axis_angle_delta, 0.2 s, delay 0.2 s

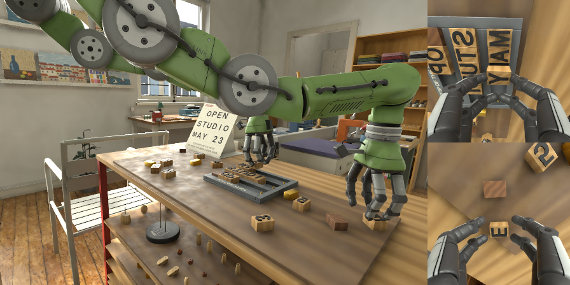R 606 -442 54, 0 0 -100, 62 78 0, 44, tips 18 -30 147, 18 30 147, -18 29 146, -18 -29 146. L 631 -108 69, 2 -17 -98, 99 10 0, 34, tips 18 24 147, 18 -26 147, -18 -7 141, -18 7 141. Base. Camera 42 -614 285, 60 78 -20, 80 -60 3

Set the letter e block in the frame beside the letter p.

right position: 0.0 -0.1 -0.9; gripper: 4.6; thumb: 0.0 -0.1 0.0; index: 0.0 0.1 0.0; middle: 0.0 0.2 0.1; ring: 0.0 -0.2 0.1
left position: 0.0 0.0 -0.7; rotation: 0.13 0.14 0.98 0.5; gripper: 1.9; thumb: 0.0 -1.7 -0.6; index: 0.1 2.3 -0.8; middle: 0.0 0.2 -0.1; ring: 0.0 -0.2 -0.1
base: 0.0 0.0 0.0
